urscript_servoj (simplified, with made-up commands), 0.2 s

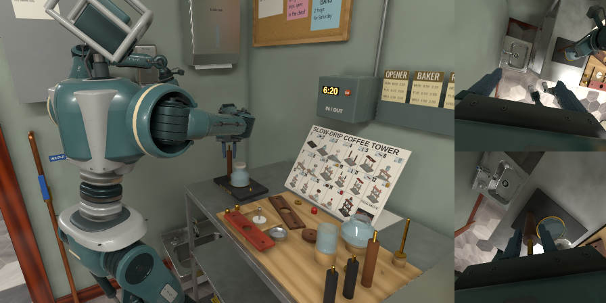R joints 76 4 -80 53 -106 89 21, 569 -24 129, 0 0 -100, 44 -90 0, 35. L joints 136 46 -130 97 -60 65 -164, 511 226 349, 24 -19 -95, -40 -91 8, 110. Torso joints 442. Base. Camera -385 -722 566, 76 56 -33, 59 -81 -2
right: servoj([1.3333, 0.0710, -1.3901, 0.9176, -1.8554, 1.5572, 0.3694])
right: rq_move(175)
left: servoj([2.3726, 0.7943, -2.2703, 1.6966, -1.0512, 1.1429, -2.8622])
left: rq_move(0)
set_torso([0.442])
set_base([0.000, 0.000, 0.0000])

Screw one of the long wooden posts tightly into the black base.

right: servoj([1.3488, 0.0774, -1.4246, 0.9244, -1.8231, 1.5382, -0.1556])
